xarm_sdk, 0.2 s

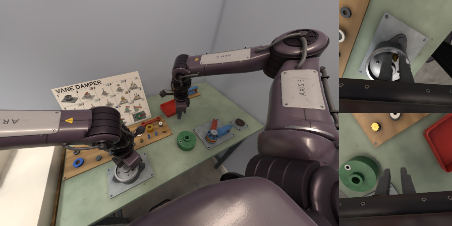R 488 -271 102, 0 0 -100, 91 -42 0, 19. L 351 26 78, 0 0 -100, -91 -42 0, 13. Base. Camera 128 -37 569, 62 -30 -73, -44 -90 0
right.set_servo_cartesian([487.8, -270.5, 101.8, -179.8, -0.1, 65.3])
right.set_gripper_position(147)
left.set_servo_cartesian([350.7, 26.2, 78.2, 179.7, 0.0, -65.0])
left.set_gripper_position(101)
base.move(0.0, 0.0, 0.0)

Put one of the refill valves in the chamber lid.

right.set_servo_cartesian([487.7, -270.4, 101.9, -179.8, -0.1, 65.3])
left.set_servo_cartesian([351.5, 26.5, 94.6, 179.7, 0.0, -65.0])
left.set_gripper_position(155)
base.move(0.1, -0.1, 0.0)
